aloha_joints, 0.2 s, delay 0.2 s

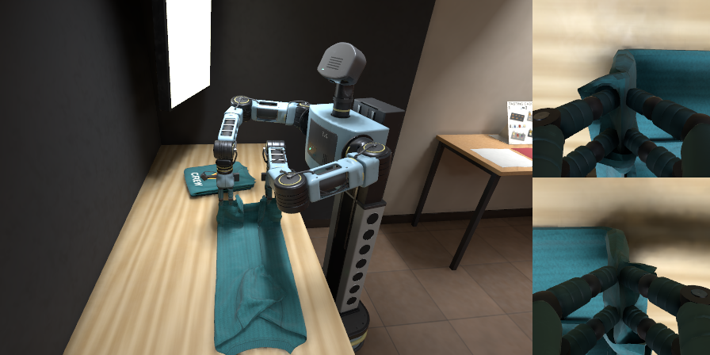R joints 95 30 -105 99 -88 77 -10, 460 -88 129, 0 0 -100, -21 -98 0, 0, tips 18 -9 129, 19 6 128, -19 8 129, -19 -9 129. L joints 80 9 -93 117 79 -91 6, 278 -47 127, 0 0 -100, 21 98 0, 1, tips 19 10 129, 19 -8 128, -19 -8 129, -19 9 129. Torso joints 694. Base. Camera 655 877 778, -31 -82 -48, -94 33 4
[1.391, 0.157, -1.622, 2.033, 1.372, -1.582, 0.100, 0.01, 0.019, 0.010, 0.129, 0.019, -0.008, 0.128, -0.019, -0.008, 0.129, -0.019, 0.009, 0.129, 1.665, 0.531, -1.836, 1.735, -1.527, 1.344, -0.171, 0.00, 0.018, -0.009, 0.129, 0.019, 0.006, 0.128, -0.019, 0.008, 0.129, -0.019, -0.009, 0.129, 0.694, 0.000, 0.000, 0.000]

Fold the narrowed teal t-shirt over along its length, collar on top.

[1.438, 0.258, -1.587, 2.118, 1.431, -1.598, 0.080, 0.00, 0.019, 0.001, 0.125, 0.019, 0.005, 0.123, -0.019, 0.005, 0.123, -0.019, -0.005, 0.122, 1.686, 0.445, -1.800, 1.667, -1.485, 1.383, -0.157, 0.00, 0.019, -0.001, 0.126, 0.019, -0.006, 0.122, -0.019, -0.006, 0.122, -0.019, 0.005, 0.123, 0.693, 0.000, 0.000, 0.000]
